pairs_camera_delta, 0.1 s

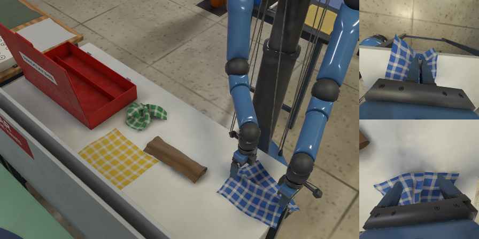R 257 204 1570, -2 69 72, 74 -47 48, 92. L 390 310 1414, -7 72 69, -71 45 -54, 10. Base. Camera 1305, 3 -69 -72

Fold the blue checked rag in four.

R: position x=-4 y=+4 z=+2 rotation rx=+0.4 ry=+1.2 rz=+1.7 grip=-40 | L: position x=+0 y=+0 z=+0 grip=-5 | base forward=+0 left=+0 turn_left=+0.0
